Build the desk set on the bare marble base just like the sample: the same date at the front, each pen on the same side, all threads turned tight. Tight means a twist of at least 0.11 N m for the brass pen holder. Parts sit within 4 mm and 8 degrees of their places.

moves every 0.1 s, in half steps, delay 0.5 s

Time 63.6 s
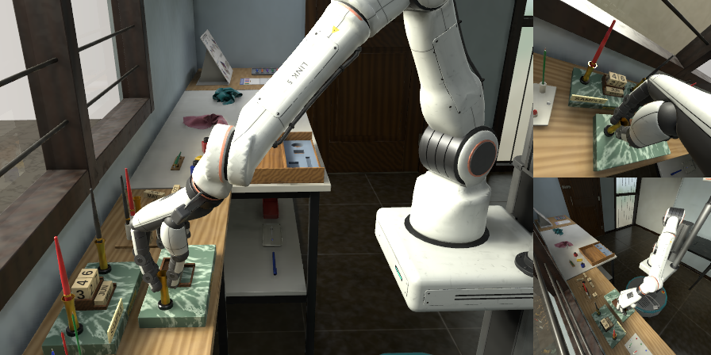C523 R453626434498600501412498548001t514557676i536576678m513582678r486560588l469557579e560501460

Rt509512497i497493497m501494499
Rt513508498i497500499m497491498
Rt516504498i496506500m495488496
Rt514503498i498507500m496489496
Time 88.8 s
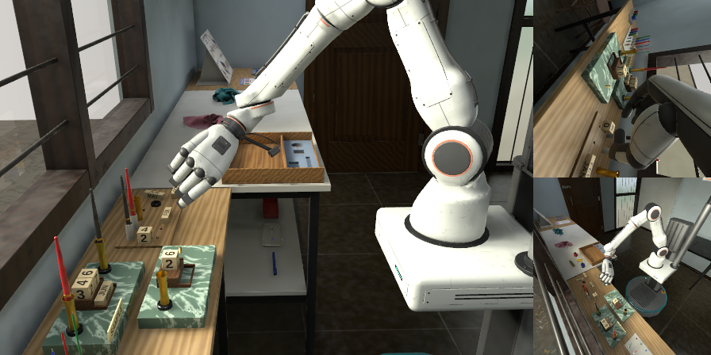C523 R449623510435575507485496401014t524541654i525591656m508561604r486557593l470556584e557503500

R444514584502510502500
R445516578500510502500
R447518570502508502500
R454518556502506502500
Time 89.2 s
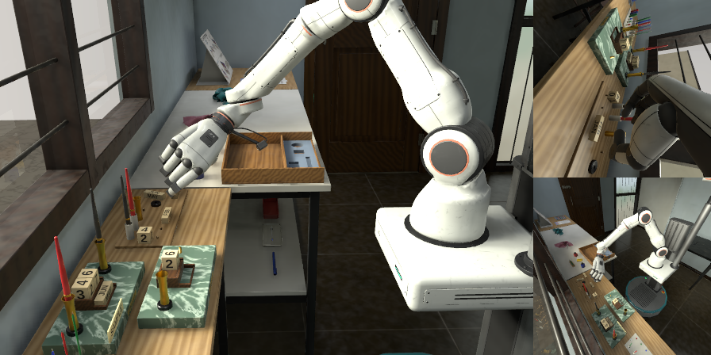C523 R440626531436576512478497402015t524541654i525593657m508561605r486557594l470556585e550511510

R460516542502506502500
R473516529502506502500
R481516517502506502500
R492510508
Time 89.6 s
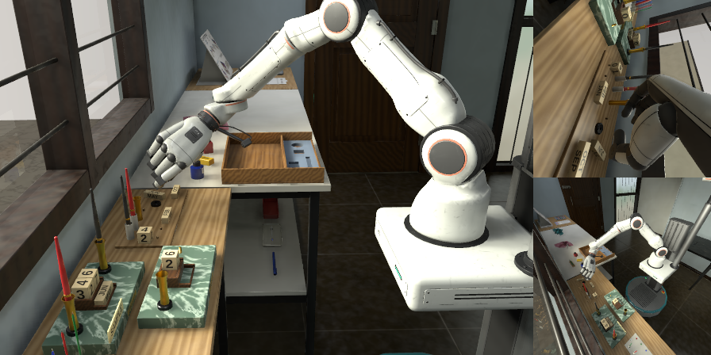C523 R428629550436576515472496404015t524541654i525593657m508561605r486557594l470556585e542522519

R498504500
R500502498
hold
hold
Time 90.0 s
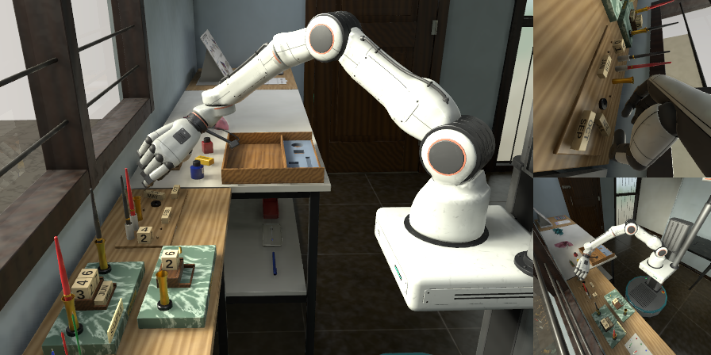C523 R419634560437576518469496405015t524541654i525593657m508561605r486557594l470556585e536532525

R502496498
hold
hold
R502506498
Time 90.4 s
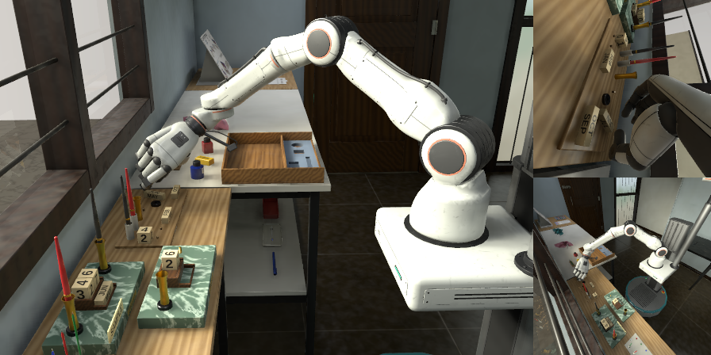C523 R418636562437575519467497406015t524541654i525593657m508561605r486557594l470556585e535534526

R502516496
R502522496
R500522498
R502520498
R502516498t500504500i500497500
R502510498t500509500i500491500
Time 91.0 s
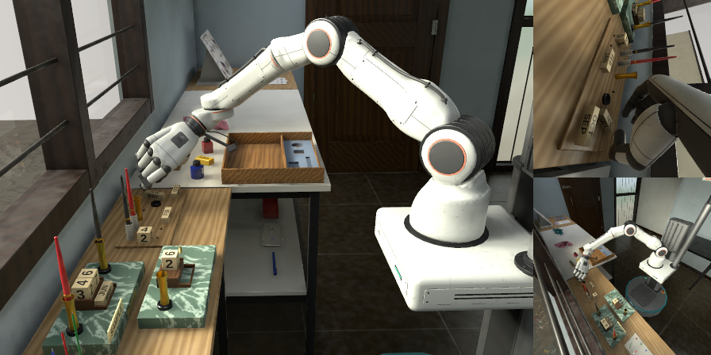C523 R418636562437575519467497406015t524541654i525593657m508561605r486557594l470556585e535534526

R502506498i501491500
R502502498t500501499i500498498m501500500r500500499l500500499
Rt500497500i500498499m500501501r500500501l501500500
Rt500496500r500500501
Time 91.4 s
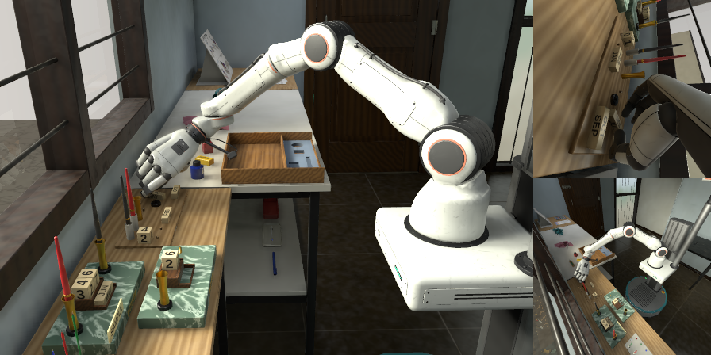C523 R417642561437575519467497406015t524541654i525593657m508561605r486557594l470556585e534537526

Rt501500500i501495500m500500499r500500499l500500499
Rt500502500i500498500m500500501r500500499l500499500
Rt500506500i500496500m500500501r500499500
Rr500500501l500500501
